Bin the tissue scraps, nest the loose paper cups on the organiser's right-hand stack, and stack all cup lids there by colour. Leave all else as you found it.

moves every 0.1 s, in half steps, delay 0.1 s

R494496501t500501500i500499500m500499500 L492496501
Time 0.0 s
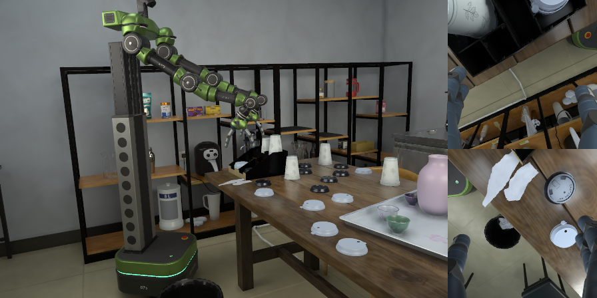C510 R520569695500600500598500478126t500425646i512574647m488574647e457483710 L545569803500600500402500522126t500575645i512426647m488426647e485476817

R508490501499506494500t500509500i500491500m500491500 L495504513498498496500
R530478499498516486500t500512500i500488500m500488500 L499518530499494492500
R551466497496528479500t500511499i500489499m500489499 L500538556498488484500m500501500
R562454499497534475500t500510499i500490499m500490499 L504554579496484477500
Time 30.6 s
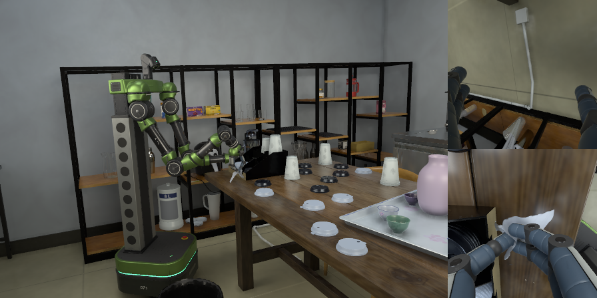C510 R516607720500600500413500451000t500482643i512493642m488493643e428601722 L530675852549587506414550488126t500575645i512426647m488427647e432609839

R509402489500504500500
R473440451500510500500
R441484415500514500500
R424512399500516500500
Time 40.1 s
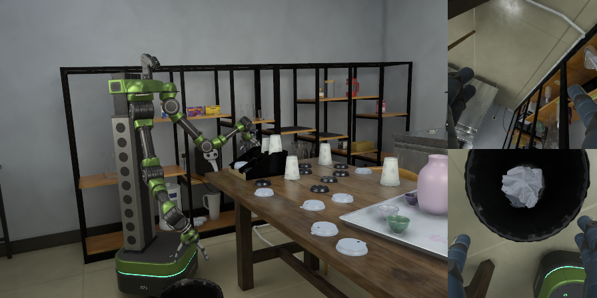C510 R454695628500600500400500496126t500426645i512573647m488573647e399606698 L555607887545589510442520579114t500566646i512435647m488435646e465591850

R520480502 L502384555515534528500
L500380552513536530500
L501378550509536529500
R500498500 L501378548507538529500
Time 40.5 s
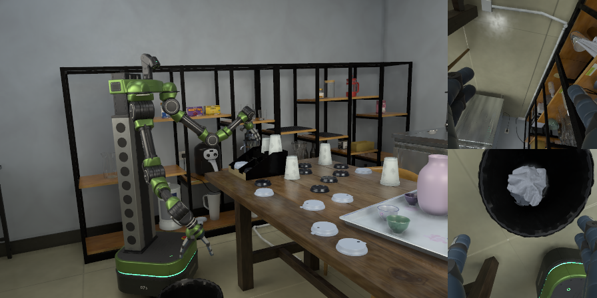C510 R459690629500600500400500496126t500426645i512573647m488573647e400606698 L556588896532594511458504591114t500566646i512435647m488435646e475580855

L501376546503538528500
L501378544499540528500
L500378542495540526500
L500380540493540525500
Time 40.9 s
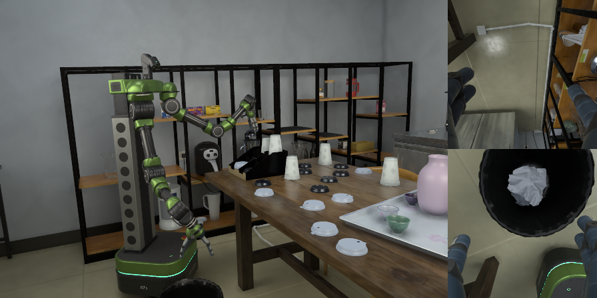C510 R459690628500600500400500496126t500426645i512573647m488573647e400606698 L556565905515599507482496598114t500566646i512435647m488435646e486560863

L502382536491540523500
L506390537494538519500
L508404535497534514500
L507436527499522506500
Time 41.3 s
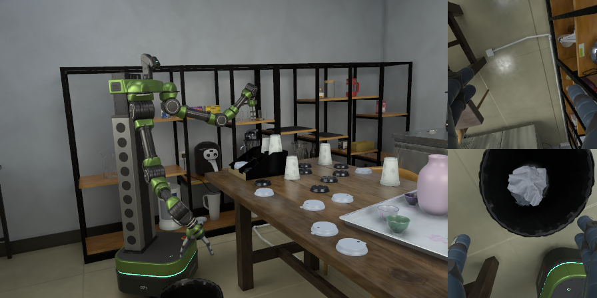C510 R459690629500600500400500496126t500426645i512573647m488573647e400606698 L557548911503600501503499600114t500566646i512435647m488435646e491546869

L502466514500512502500
hold
hold
hold
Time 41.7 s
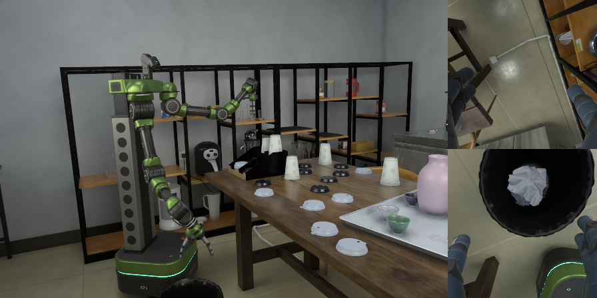C510 R459690629500600500400500496126t500426645i512573647m488573647e400606698 L558540914500600500513500599114t500566646i512435647m488435646e492537871

hold
B500502497
B501507491
L498500500 B502512483
B504516477
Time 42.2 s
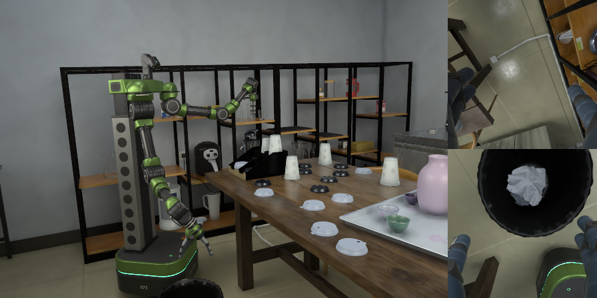C510 R458690629500600500400500497126t500426645i512573647m488573647e400606699 L559539913501600500515500599114t500566646i512435647m488435646e494537871

B505521471
B505526465
B506529459
B508533453
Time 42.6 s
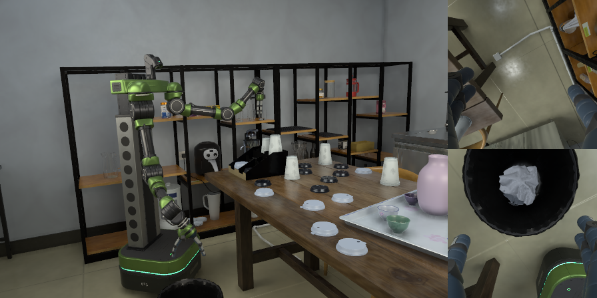C510 R448690630500600500400500506126t500426645i512573647m488573647e396605706 L574540904500600500523500597114t500566646i512435647m488435646e505537868

B509537447
B509541442
B510544438
B511547434
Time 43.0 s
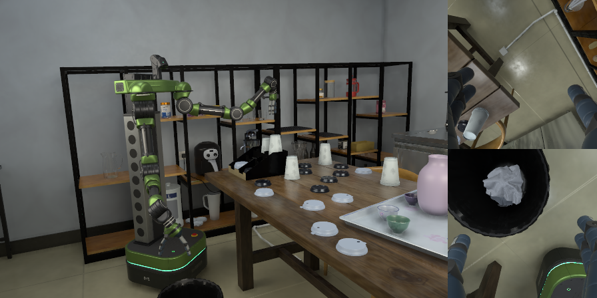C510 R429690635500600500402500522126t500426645i512573647m488573647e390605718 L598540886500600500538500592114t500566646i512435647m488435646e523537861

B512550429
B513552426
B514554423
B515555421
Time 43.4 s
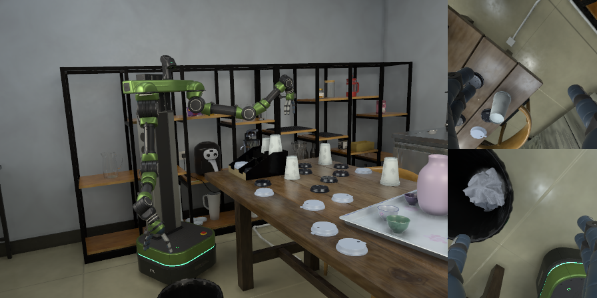C510 R406690647500600500409500542126t500426645i512573647m488573647e386605736 L625540856500600500557500582114t500566646i512435647m488435646e547537848

B515557419
B515558418
B515558417
B515558417
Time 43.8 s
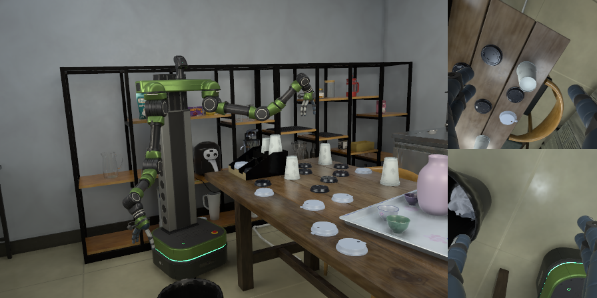C510 R384690666500600500422500563126t500426645i512573647m488573647e386605757 L647540815500600500576500565114t500566646i512435647m488435646e570537826

B515558417
B515558418
B514557419
B514555421
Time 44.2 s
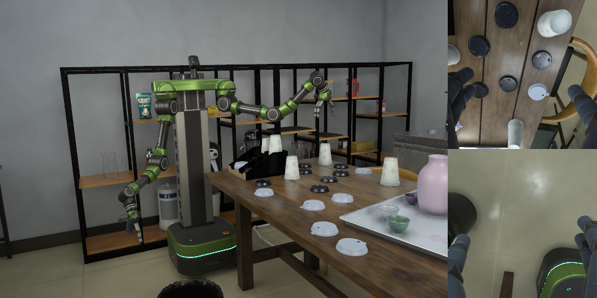C510 R365690694500600500443500582126t500426645i512573647m488573647e394605783 L660540762500600500591500541114t500566646i512435647m488435646e590537791

B514553424
B513551427
B512549430
B511547433
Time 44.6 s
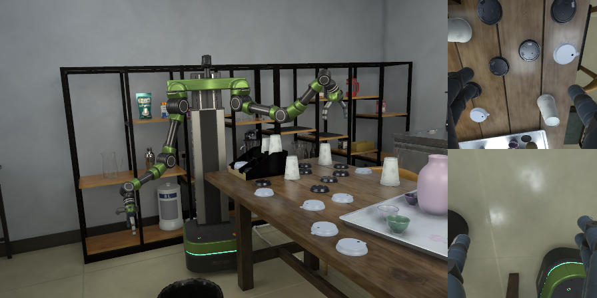C510 R356690720500600500464500593126t500426645i512573647m488573647e404605800 L658540718500600500598500519114t500566646i512435647m488435646e597537763

B510544438
B509540443
B508536448
B507533453
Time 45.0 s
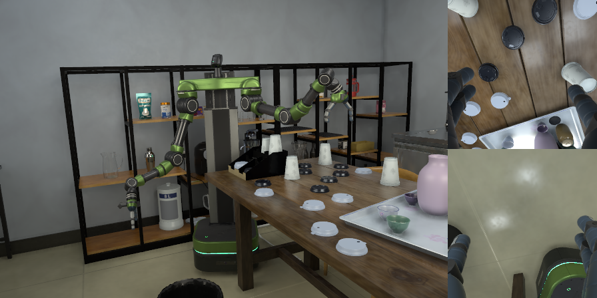C510 R353690740500600500480500598126t500426645i512573647m488573647e413606809 L651540688500600500600500503114t500566646i512435647m488435646e598537746

B507529459
B506525466
B504520472
B503515478
